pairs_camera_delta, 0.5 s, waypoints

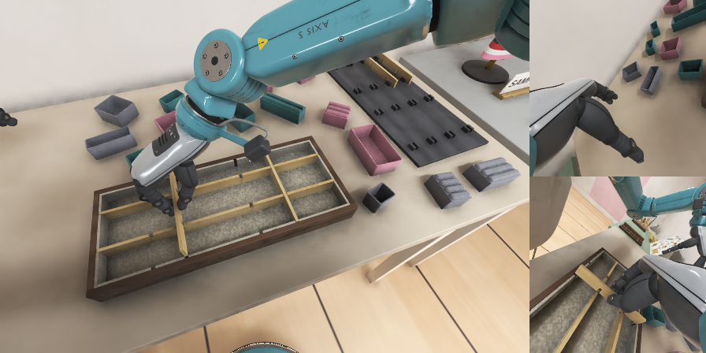R -141 45 382, -7 69 72, -93 23 -30, 0, tips 15 38 124, 21 53 126, 4 53 125. L -427 -46 366, 0 59 81, 0 81 -59, 96, tips 15 12 123, 21 -106 124, 4 -106 125. Base. Head 0 54. Camera 394, 0 -59 -81

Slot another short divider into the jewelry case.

R: position x=-2 y=+3 z=+4 rotation rx=+3.9 ry=+0.6 rz=+3.1 thumb thumb_x=+2 thumb_y=+18 thumb_z=-7 index index_x=-1 index_y=-14 index_z=-6 middle middle_x=+0 middle_y=-7 middle_z=-3 | L: position x=+0 y=+0 z=+0 thumb thumb_x=+0 thumb_y=+0 thumb_z=+0 | base forward=+0 left=+0 turn_left=+0.0
